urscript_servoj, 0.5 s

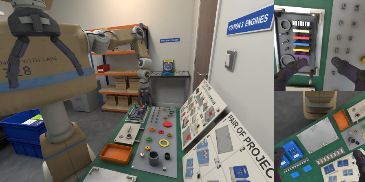R joints 134 -10 -91 85 -84 44 98, 283 9 1229, 0 0 -100, 0 100 0, 126, tips 0 -74 146, 0 74 147. L joints 41 106 -105 117 -27 -13 -49, 75 543 870, 1 0 -100, 77 64 1, 45, tips 0 31 146, 0 -31 146. Torso joints 604. Base. Camera 674 -28 1287, -72 60 -34, 66 75 -7
servoj([2.3407, -0.1824, -1.5898, 1.4833, -1.4611, 0.7627, 1.7022]) # right
rq_move(0) # right
set_thumb([0.000, -0.074, 0.146]) # right
set_index([0.000, 0.074, 0.147]) # right
servoj([0.7235, 1.8496, -1.8264, 2.0451, -0.4759, -0.2184, -0.8518]) # left
rq_move(164) # left
set_thumb([0.000, 0.031, 0.146]) # left
set_index([0.000, -0.031, 0.146]) # left
set_torso([0.604])
set_base([0.000, 0.000, 0.0000])

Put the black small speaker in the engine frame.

servoj([2.3404, -0.1801, -1.5874, 1.4872, -1.4612, 0.7616, 1.7047]) # right
servoj([0.8182, 1.6043, -1.5403, 1.4562, -0.8422, 0.0929, -0.6962]) # left
rq_move(163) # left
set_base([0.000, 0.000, 0.0003])
